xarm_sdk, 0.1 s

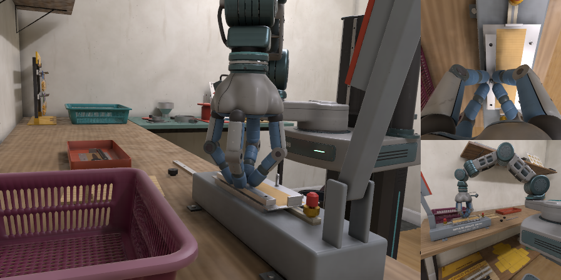R 533 243 92, 0 1 -100, -59 81 1, 15, tips 0 -17 156, 17 0 156, 0 17 156, -17 0 156. Camera 871 664 230, -54 -83 -15, -84 54 3
arm.set_servo_cartesian([533.4, 243.0, 91.8, 179.7, 0.2, -144.0])
arm.set_gripper_position(78)
arm.move_thumb(0.0, -16.9, 155.6)
arm.move_index(16.7, 0.0, 155.9)
arm.move_middle(0.0, 16.9, 155.8)
arm.move_ring(-16.6, 0.0, 156.2)

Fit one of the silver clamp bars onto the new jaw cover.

arm.set_servo_cartesian([533.3, 242.8, 91.4, 179.7, 0.2, -144.0])
arm.set_gripper_position(1)
arm.move_thumb(0.0, -8.4, 150.7)
arm.move_index(1.8, 0.0, 146.9)
arm.move_middle(0.0, 1.9, 147.3)
arm.move_ring(-0.6, 0.0, 146.7)
